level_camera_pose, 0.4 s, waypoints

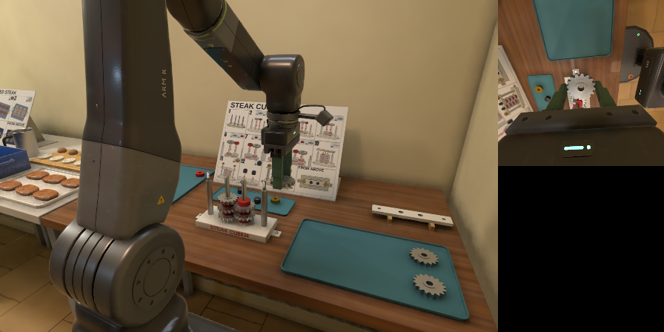R 72 273 614, 1 100 -1, -40 0 -92, 54. Base. Camera 443, 0 37 93, 100 1 0
R518568404501600499460500408054 B500500500

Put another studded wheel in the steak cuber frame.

R499567417500600500460500408043
